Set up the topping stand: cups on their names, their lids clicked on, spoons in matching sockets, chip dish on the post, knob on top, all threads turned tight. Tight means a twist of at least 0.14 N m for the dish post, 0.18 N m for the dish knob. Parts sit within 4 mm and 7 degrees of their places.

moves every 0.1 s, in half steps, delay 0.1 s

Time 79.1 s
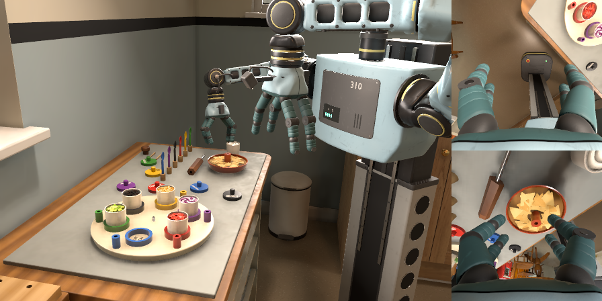C520 R497615601511596475590501543064t519460631i519540631m481540631r481460631e565553626 L528560435500600500453500588112t519566631i519434631m481434631r481566631e598506403

R558508634502462499500
R551510620502466499500e521492497
R545512602502470499500e514496498
R532516573502478499500e508500498
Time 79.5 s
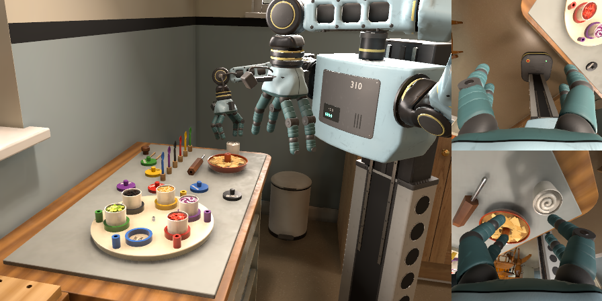C520 R505617622516596477579501561064t519460631i519540631m481540631r481460631e571552626 L528560435500600500453500588112t519566631i519434631m481434631r481566631e598506403

R523518549502486499500e500502500
R514514525e500502500
R507510510e500500500
Re500500500
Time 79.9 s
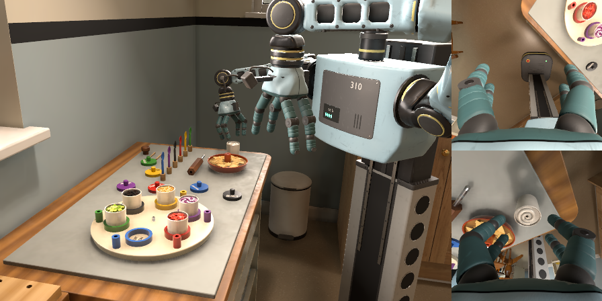C520 R509619630518596479574500567064t519460631i519540631m481540631r481460631e572552625 L528560435500600500453500588112t519566631i519434631m481434631r481566631e598506403

hold
hold
hold
R503512501t500506500i500495500m500495500r500505500
R503528501
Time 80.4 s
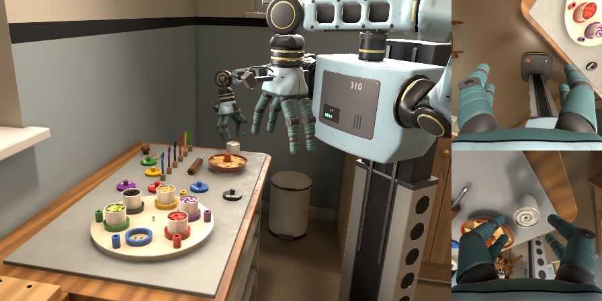C520 R509620630518596480574500567064t519460631i519540631m481540631r481460631e572552625 L528560435500600500453500588112t519566631i519434631m481434631r481566631e598506403

R503544501i500495500m500495500r500505500
R502550499t500505500i500495500m500495500r500505500
R502546499t500505500i500495500m500495500r500505500e487514501
R502534499t500505500i500495500m500495500r500505500e496512500
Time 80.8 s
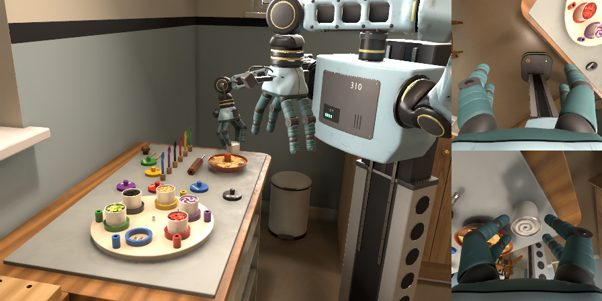C520 R509627630519596479574500567052t519467631i519534631m481535631r481465631e571553626 L528560435500600500453500588112t519566631i519434631m481434631r481566631e598506403

R504520498t500505500i500495500m500495500r500505500e496512500
Rt500504500i500495500m500495500r500505500
Rt500504500i500495500m500495500r500505500
Rt500504500i500495500m500495500r500505500
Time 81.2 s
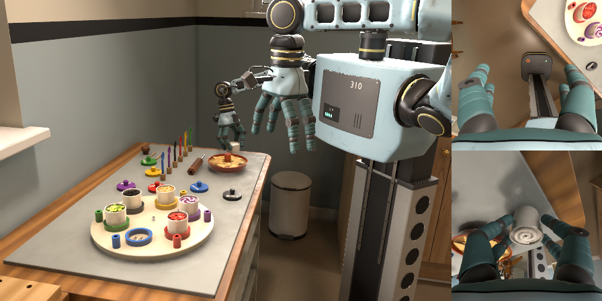C520 R509631630519596479574500567041t519472631i519529631m481529631r481470631e570555626 L528560435500600500453500588112t519566631i519434631m481434631r481566631e598506403

Rt500504500i500495500m500495500r500505500
Rt500499500i500495500m500501500r500499500
Rt500503500i500495499m500494499r500506499
Rt500507498i500489497m500487497r500513497
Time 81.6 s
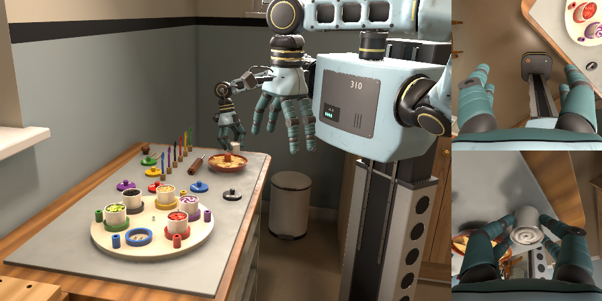C520 R509631630519596480574500567036t519474631i519526631m481528631r481472631e570555626 L528560435500600500453500588112t519566631i519434631m481434631r481566631e598506403

R502492499
R502482499
R500462496500504500500
R498440490500510500500
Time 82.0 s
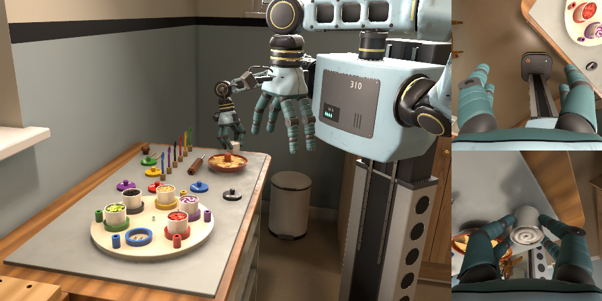C520 R509629630518596480574500567034t519475630i519525631m481527631r481473631e570554626 L528560435500600500453500588112t519566631i519434631m481434631r481566631e598506403

R488422475500516500500
R474414453500522500500t499507498i500488496m500487496r500513496e498490501
R457422427500524500500t499508498i500486496m500485496r500515496e484494503
R442440403500528500500t499509498i500485496m500483495r500517495e467504504
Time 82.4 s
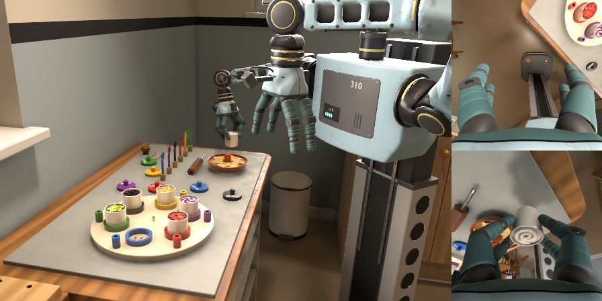C520 R506617625516596478580500560033t519475630i519525631m481526631r481474631e572552625 L529560435500600500453500588112t519566631i519434631m481434631r481566631e598506403

R435460387499528498500
R428478379500530500500r500516495
R429488374498530501500
R430492372498530501500e423502500
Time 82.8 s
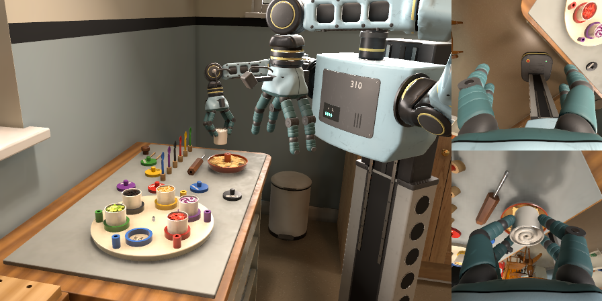C520 R495611607513596477589499546033t519476630i519524631m481526631r481474631e565552626 L528560435500600500453500588112t519566631i519434631m481434631r481566631e598506403

R431494371498530501500e417504497
R433494370498532501500e413502492
R435494369498532501500e410500487
R437494368498532501500e405498480
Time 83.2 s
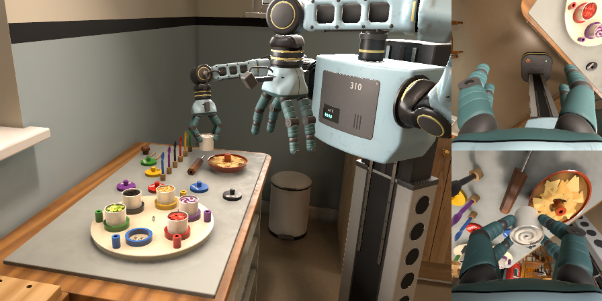C520 R483611587509596475595499530033t519476630i519525631m481526631r481474631e552552626 L528560435500600500453500588112t519566631i519434631m481434631r481566631e598506403

R438494366499530503500
R440494365499530503500
R443494363499530503500
R448494363498530501500
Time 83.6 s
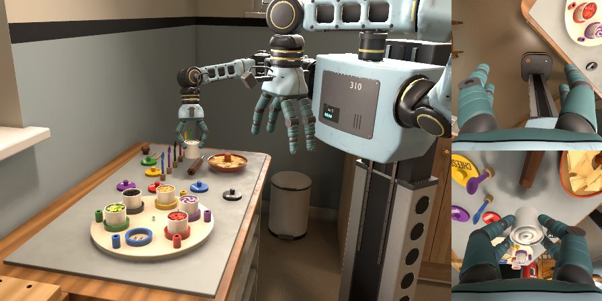C520 R472610565504596474599499513033t519476630i519525631m481526631r481474631e536551622 L528560435500600500453500588112t519566631i519434631m481434631r481566631e598506403

R450494362498530501500
R453494361498532501500
R457494359499532503500
R460494356499532503500e407492418
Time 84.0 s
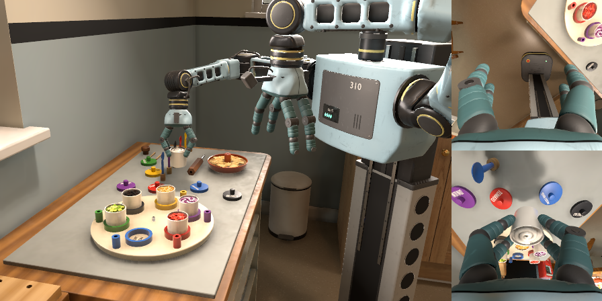C520 R464609543500596473600499496033t519476630i519525631m481526631r481474631e520550614 L528560435500600500453500588112t519566631i519434631m481434631r481566631e598506403

R464494356499530503500e411490409
R468494354499530503500e420488398
R475494355499530503500e425492391
R478494353499530503500e435490389
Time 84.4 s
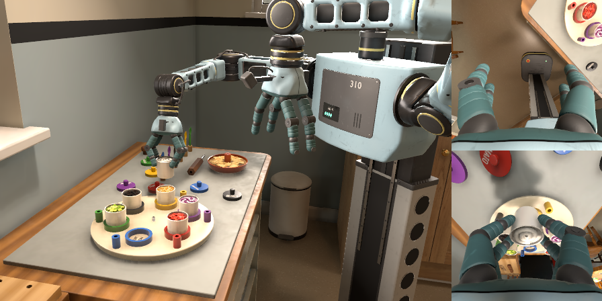C520 R458609520495596474598499479033t519476630i519525631m481526631r481474631e505549599 L528560435500600500453500588112t519566631i519434631m481434631r481566631e598505403

R483494354499530503500
R485492353499532503500
R487494352499532503500
R485496353499530503500
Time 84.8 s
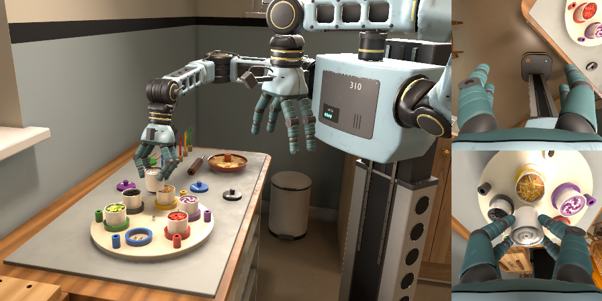C520 R454608496491596475593499463033t519476630i519525631m481526631r481474631e495548580 L528560435500600500453500588112t519566631i519434631m481434631r481566631e598506403

R486504355499530503500
R485514359499530503500
R489528377499528503500
R493544404499524503500
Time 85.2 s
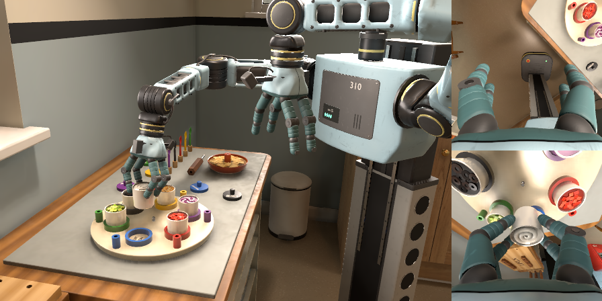C520 R452609473487596477585500447033t519476630i519525631m481526631r481474631e491548557 L528560435500600500453500588112t519566631i519434631m481434631r481566631e598506403

R496550438499518503500
R496546469499512503500
R499534487
R498520496
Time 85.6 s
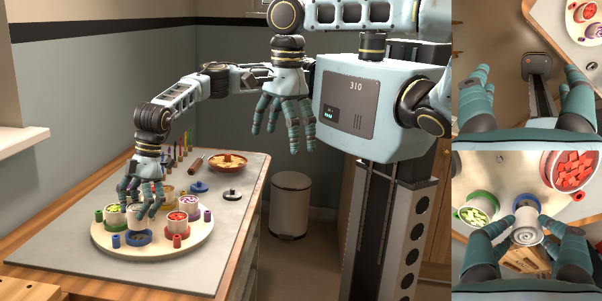C520 R451617462484596479579500439033t519476630i519525631m481526631r481474631e493552543 L529560435500600500453500588112t519566631i519434631m481434631r481566631e598506403

R501510502
R501504502
hold
hold
